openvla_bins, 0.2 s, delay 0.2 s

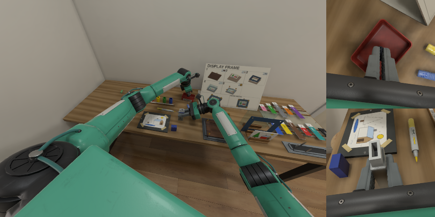R 111 37 726, -90 25 35, 9 -69 72, 18. L 206 -120 883, 35 48 81, 16 82 -55, 5. Base. Head 28 44. Camera 589, 0 -72 -70

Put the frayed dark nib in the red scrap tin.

128 128 128 128 128 128 0 129 129 128 128 128 128 59 128 128 128 128 128
